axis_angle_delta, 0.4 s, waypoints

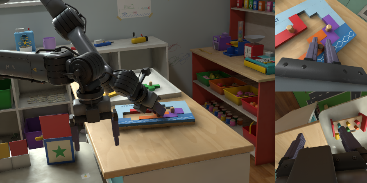R 590 -155 96, 1 5 -100, -83 -56 -3, 94. L 605 227 49, 22 71 -67, 95 -30 0, 21. Base. Camera 1104 -900 522, -43 85 -31, 90 44 -5

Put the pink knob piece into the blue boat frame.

right position: 0.0 0.0 0.0
left position: -0.2 0.1 3.0; rotation: -0.14 -0.05 -0.99 0.3; gripper: 2.0
